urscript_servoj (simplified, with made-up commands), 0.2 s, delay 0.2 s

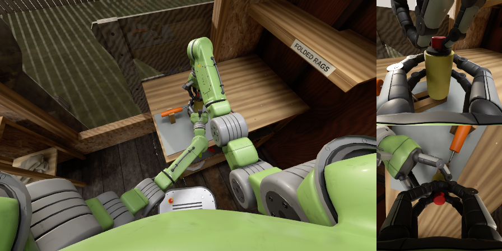R joints -11 17 62 35 117 151 90, 586 -101 945, -1 0 -100, 79 62 -1, 0, tips 18 -7 141, 18 3 140, -18 17 145, -18 -17 145. L joints -47 1 16 70 73 47 -6, 595 -117 892, 99 -12 0, -12 -99 0, 47, tips 18 31 146, 18 -33 146, -18 -33 146, -18 31 146. Torso joints 683. Base. Camera 99 -7 1512, 49 -5 -87, -10 -100 0
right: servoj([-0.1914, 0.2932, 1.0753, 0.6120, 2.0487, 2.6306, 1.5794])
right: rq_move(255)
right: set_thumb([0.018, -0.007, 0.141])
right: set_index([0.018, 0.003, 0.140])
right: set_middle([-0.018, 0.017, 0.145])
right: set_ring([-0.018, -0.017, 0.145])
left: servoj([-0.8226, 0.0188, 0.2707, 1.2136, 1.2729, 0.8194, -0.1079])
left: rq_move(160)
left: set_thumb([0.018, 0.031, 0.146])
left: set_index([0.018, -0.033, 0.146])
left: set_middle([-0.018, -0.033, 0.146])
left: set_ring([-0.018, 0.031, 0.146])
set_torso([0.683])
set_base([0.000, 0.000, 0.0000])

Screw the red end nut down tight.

right: servoj([-0.1900, 0.4135, 0.8807, 0.7024, 2.0216, 2.6640, 2.5297])
right: rq_move(207)
right: set_thumb([0.018, -0.023, 0.145])
right: set_index([0.018, 0.022, 0.146])
right: set_middle([-0.018, 0.018, 0.145])
right: set_ring([-0.018, -0.018, 0.145])
left: servoj([-0.8226, 0.0023, 0.3087, 1.1852, 1.2642, 0.8200, -0.0978])
left: rq_move(190)
left: set_thumb([0.018, 0.014, 0.142])
left: set_index([0.018, -0.009, 0.140])
left: set_middle([-0.018, -0.009, 0.140])
left: set_ring([-0.018, 0.010, 0.140])
